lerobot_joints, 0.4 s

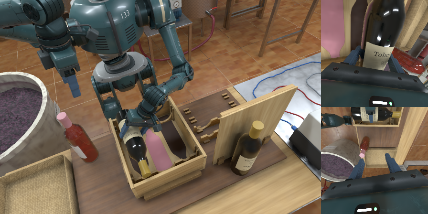R joints 138 30 -112 82 -57 106 -57, 454 -189 485, 3 -14 -99, 97 23 -1, 60. L joints 39 5 -43 94 54 -88 55, 442 -84 142, 1 -59 -81, -1 -81 59, 74. Torso joints 463. Base. Camera 948 -95 876, -61 18 -77, 39 92 -9
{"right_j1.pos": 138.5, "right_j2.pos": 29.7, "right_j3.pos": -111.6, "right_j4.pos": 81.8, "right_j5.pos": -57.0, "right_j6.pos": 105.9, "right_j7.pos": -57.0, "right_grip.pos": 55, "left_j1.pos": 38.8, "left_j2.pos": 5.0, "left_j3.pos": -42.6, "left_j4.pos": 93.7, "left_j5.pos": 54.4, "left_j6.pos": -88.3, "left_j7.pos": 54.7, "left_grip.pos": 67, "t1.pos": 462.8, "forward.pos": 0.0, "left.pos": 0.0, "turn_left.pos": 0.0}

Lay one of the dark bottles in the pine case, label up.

{"right_j1.pos": 138.6, "right_j2.pos": 29.8, "right_j3.pos": -111.6, "right_j4.pos": 82.1, "right_j5.pos": -56.9, "right_j6.pos": 105.9, "right_j7.pos": -56.9, "right_grip.pos": 55, "left_j1.pos": 35.4, "left_j2.pos": 5.1, "left_j3.pos": -44.3, "left_j4.pos": 89.9, "left_j5.pos": 52.5, "left_j6.pos": -82.7, "left_j7.pos": 50.6, "left_grip.pos": 58, "t1.pos": 463.2, "forward.pos": -0.1, "left.pos": -0.1, "turn_left.pos": 0.0}
